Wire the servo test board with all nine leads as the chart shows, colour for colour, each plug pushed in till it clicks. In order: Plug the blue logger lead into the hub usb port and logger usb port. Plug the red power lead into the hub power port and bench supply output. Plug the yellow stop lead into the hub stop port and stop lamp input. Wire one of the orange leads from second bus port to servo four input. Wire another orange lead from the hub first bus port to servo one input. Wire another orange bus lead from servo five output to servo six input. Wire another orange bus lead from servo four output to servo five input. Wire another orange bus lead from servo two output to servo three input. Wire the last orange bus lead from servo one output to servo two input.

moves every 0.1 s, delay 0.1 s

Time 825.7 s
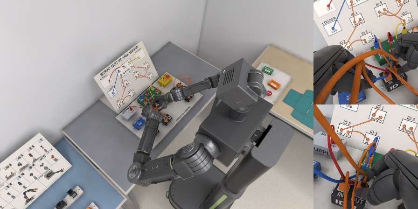C557 R495805443466590472431497573001t513529604i514548606m506537553r491536547l481535543e598754459 L489789423524593528576500435000t512463604i520460605m506462553r491464547l482465543e480757321

R501510500
R501510500
hold
hold
hold
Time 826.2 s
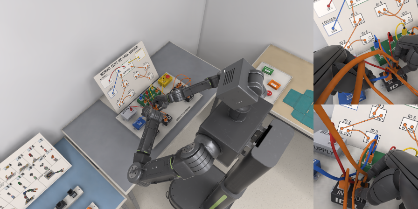C557 R495806443465589472431496572001t513529604i514548606m506537553r491536547l481535543e598754459 L490789423524593528576500434000t512463604i520460605m506462553r491464547l482465543e480757322

R501505500t504534482l500500499 L500503501
R501504500t503525489i504476487m500500502r500500501l501500501 L500506502t502495498i495504498m500500502r500501501l500500501
R501502500t500505497i500496497m500500504r500499503l501498503 L500512503t501510501i494492501m500500505r500502505l500501503
R502500500t500491500i499511500m500500506r500499505l501498506 L500516504t501520501i495480501m500501508r500501505l501503505
R503497502t499489500i498513500l500499503 L500519504t503521500i497477500r500501503l501502505
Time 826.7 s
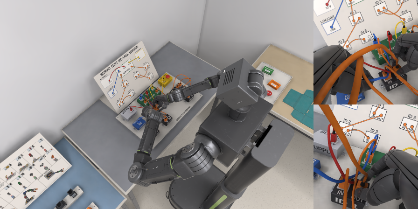C557 R495806443466590472431497573003t513528604i514549605m506537556r491535549l482534545e598754459 L489792424524593528575500434000t511467604i515457605m506463556r491465550l482466545e480758322

R505490504t499488500i499514500 L501520504i498484499m499500504r500500502
R509481507t499494500i499506500m500500502r500500502l500500501 L501517502t501506500i499494500r500500502l500500502
R513473509t500499500i500501500 L501512501t500501500m500500501
R515465512i500498500m500499503r500500502 L500507500r500500502l500500501
R516460514l501500501 L501503500
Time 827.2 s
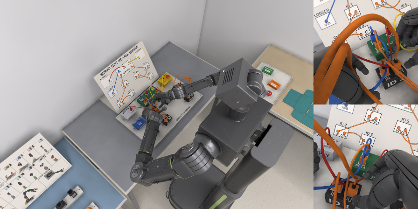C557 R498801446466590472431497573020t512517604i512562605m506537560r491535553l482533548e601752461 L489799425524593528575500434021t513484605i513437606m505463562r491466554l482468549e483760322

R514464512r500500501l501500501 L501500500
R511473509 L500497499r500501501
R506484504r500499501l500500501 L499491498
R503492502 L497484496
L496477494
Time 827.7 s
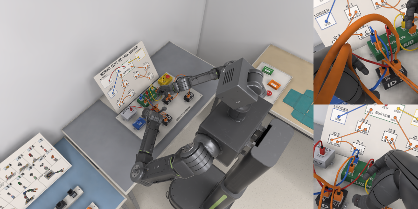C557 R502789450466590472431497573018t512518604i512561605m506536562r491534555l482533550e606745466 L489798425524593528576500434021t513484604i513438606m505463562r491466556l482467550e483760322

L496473494e489488497
L497476494
L498481496
L499489497
hold
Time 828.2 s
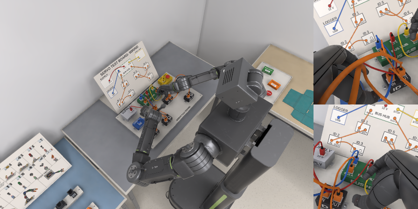C557 R502789450466590472431497573018t512518604i512561605m506536562r491534555l482533550e607744466 L487789423524593528576500435021t513484604i513438606m505463562r491467556l482467550e479756321

hold
hold
R501492501t500498500i500502500 L499491498t500501500i500499500
R502481502500499500500e500488507 L498481497
R504464505500498499500i500502500e501479512 L495464495501500499500
R505450508e503472515 L492450494
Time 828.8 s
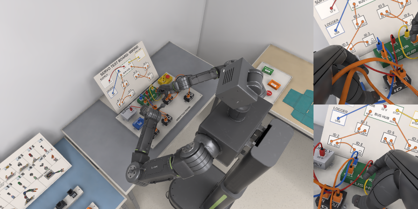C557 R503787451466590472431497573020t512517604i513562605m506536562r491534555l482533550e607743467 L487786423524593528576500434021t513484604i513437606m505463562r491467556l482467550e478755321

R509439510500497499500e506467516 L490438490501500499500e474464498
R513434512500497499500 L487433487501500499500e467449495
R522434514500496499500 L482433481501501499500e464435485
R529437517 L477436475501500498500e469432475
R537443521499496499500 L473443467501500498500e480441465
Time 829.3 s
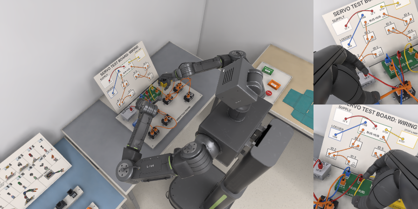C557 R507764455468590471429498570021t512516604i512563605m506536563r491534555l482533550e610731473 L482763419525592530576501435022t513484604i513437606m505463562r491467556l482467550e468740319

R543450526499497498500 L470450460501500498500e491454455
R546460531499496498500 L468462455e500464448
R547470535 L469472453502500499500
R540480532500497499500 L474483460501500499500
R532487526 L481489471501500499500
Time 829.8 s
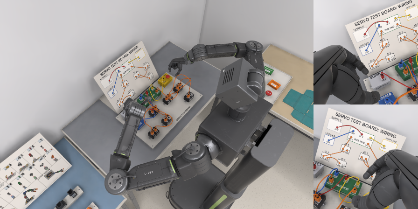C557 R523745466471590469426499567021t512516604i512563605m506536563r491534555l482533550e628716473 L470745404527591531576500434022t513484604i513437606m505463562r491467556l482467550e464721302

R520493517 L489494483
hold
hold
hold
hold
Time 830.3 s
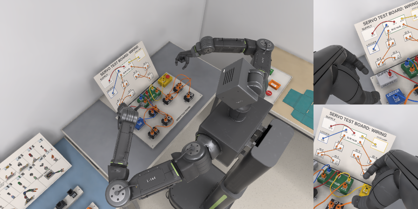C557 R531742473472591468425500566021t512516604i512563605m506536563r491534555l482533550e637712471 L465742397528591532575500434022t513484604i513437606m505463562r491467556l482467550e466718293

hold
hold
hold
hold
hold
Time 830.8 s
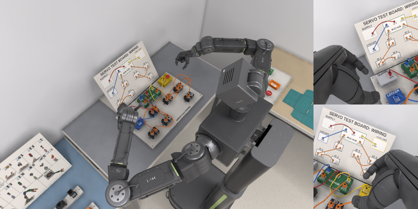C557 R531742473472591468425500566021t512516604i512563605m506536563r491534555l482533550e637712471 L465742397528591532576500434022t513484604i513437606m505463562r491467556l482467550e466718293

hold
hold
hold
hold
hold
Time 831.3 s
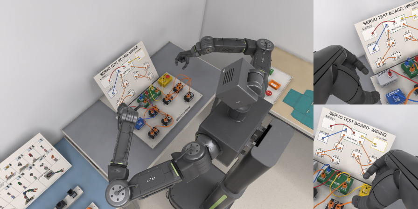C557 R531742473472591468425500566021t512516604i512563605m506536563r491534555l482533550e637712471 L465742397528591532576500434022t513484604i513437606m505463562r491467556l482467550e466718293

done
